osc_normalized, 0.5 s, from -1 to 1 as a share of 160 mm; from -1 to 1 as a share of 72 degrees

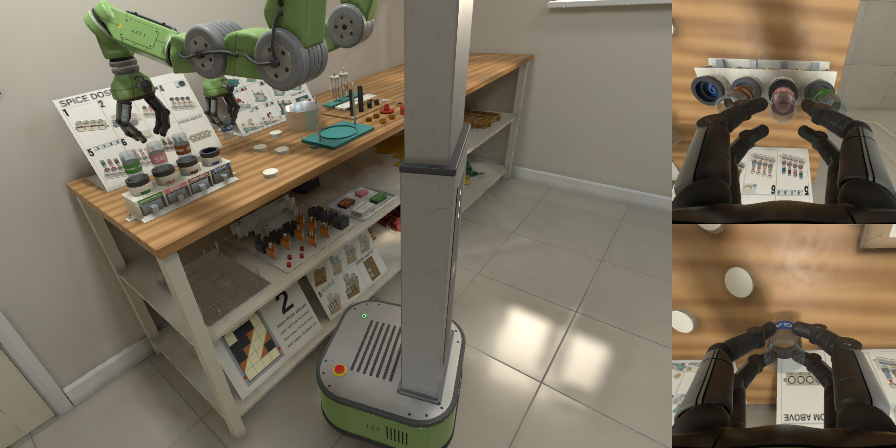R 622 -190 967, 2 -1 -100, 33 94 0, 16, tips 19 -15 146, 18 17 146, -18 17 146, -18 -16 145. L 589 152 1048, 0 -1 -100, 34 94 -1, 36, tips 18 26 146, 18 -26 146, -18 -26 146, -18 26 147. Base. Camera -243 852 1333, 36 -77 -53, -92 -37 -9

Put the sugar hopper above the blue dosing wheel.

[-0.165, 0.367, 0.256, -0.022, -0.057, -0.001, 0.98, 0.000, 0.000, 0.000, 0.000, 0.000, 0.000, 0.000, 0.000, 0.000, 0.000, 0.000, 0.000, -0.158, 0.240, 0.097, 0.000, 0.000, 0.000, 0.23, -0.003, 0.040, 0.000, 0.000, -0.038, 0.000, 0.000, -0.038, 0.000, 0.000, 0.038, 0.000, 0.000, 0.000, 0.000]
